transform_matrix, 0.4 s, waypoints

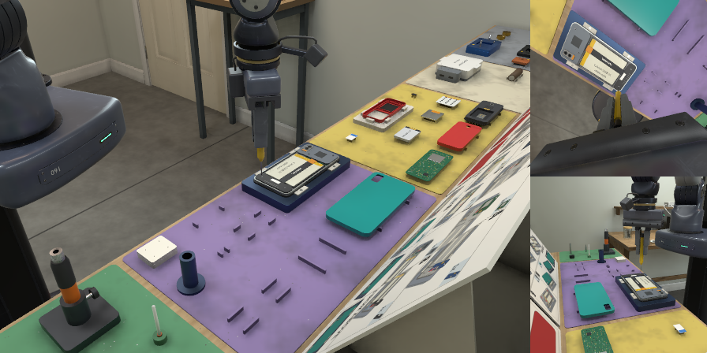R 455 131 102, 0 0 -100, 53 -85 0, 11. Base. Camera 713 -456 449, -33 77 -55, 92 38 -1
matrix: 0.847 0.532 0.001 0.455 0.532 -0.847 0.000 0.131 0.000 0.001 -1.000 0.102; gripper: 0.011
base: 0.000 0.000 0.000

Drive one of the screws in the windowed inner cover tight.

matrix: 0.821 0.570 -0.001 0.452 0.570 -0.821 -0.001 0.133 -0.001 0.000 -1.000 0.106; gripper: 0.000
